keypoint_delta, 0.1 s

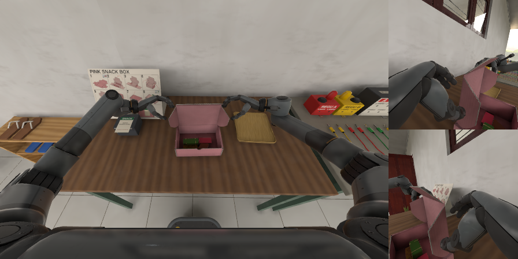R 172 454 476, -77 60 -20, -51 -40 76, 59, tips 17 9 124, 27 84 125, 6 85 125, -16 85 121. L -131 453 473, 78 60 -17, -47 39 -79, 53, tips 17 -13 124, 27 -81 125, 6 -84 125, -16 -85 121. Base. Head 0 52. Camera 1426, 0 78 62, 100 0 0

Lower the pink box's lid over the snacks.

R486500502504501496499500503t499500500i500500500m500500500r500500500 L513499500497503496503498505t500503500i500496500m500499500r500500500 B500500500
